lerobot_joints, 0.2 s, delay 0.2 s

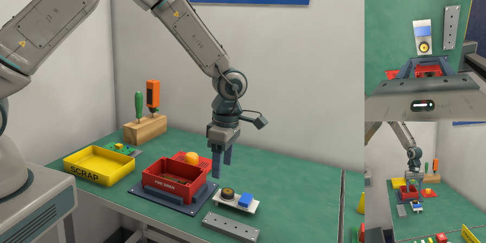R joints 41 39 -13 100 12 41 36, 395 -407 110, 0 -1 -100, -99 11 -1, 70. Torso joints 548. Base. Camera -272 -551 486, 87 34 -35, 38 -93 4
{"j1.pos": 40.9, "j2.pos": 39.2, "j3.pos": -13.1, "j4.pos": 100.3, "j5.pos": 12.3, "j6.pos": 41.3, "j7.pos": 36.0, "grip.pos": 63, "t1.pos": 548.3, "forward.pos": 0.0, "left.pos": 0.0, "turn_left.pos": 0.0}

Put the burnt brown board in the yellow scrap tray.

{"j1.pos": 30.3, "j2.pos": 31.0, "j3.pos": -14.0, "j4.pos": 115.0, "j5.pos": 12.2, "j6.pos": 35.0, "j7.pos": 44.0, "grip.pos": 63, "t1.pos": 548.3, "forward.pos": 0.0, "left.pos": 0.0, "turn_left.pos": 0.0}
